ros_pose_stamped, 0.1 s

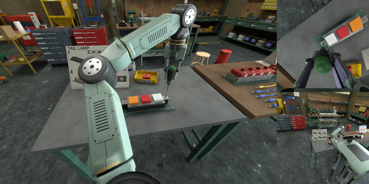R 689 -226 211, -1 -2 -100, 48 87 -2, 28. Base. Head -7 40. Camera 240 -10 495, 76 -9 -64, -11 -99 0
pose: {position: {x: 0.6894, y: -0.2257, z: 0.2113}, orientation: {x: -0.250, y: -0.968, z: 0.010, w: 0.004}}
gripper: {position: 0.0277}
base: {forward: 0.0000, left: 0.0000, turn_left: 0.000}
head: {pan: -0.115, tilt: 0.700}

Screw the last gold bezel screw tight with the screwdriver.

pose: {position: {x: 0.6894, y: -0.2257, z: 0.2153}, orientation: {x: -0.148, y: -0.989, z: 0.010, w: 0.003}}
gripper: {position: 0.0219}
